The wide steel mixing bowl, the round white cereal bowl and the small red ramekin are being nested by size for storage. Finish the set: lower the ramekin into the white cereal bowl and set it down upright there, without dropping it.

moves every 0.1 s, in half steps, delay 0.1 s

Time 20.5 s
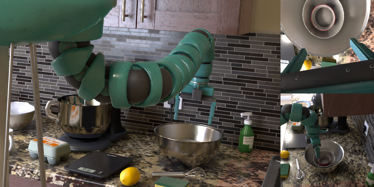C511 R555594639493600502599508489109e540532586

done
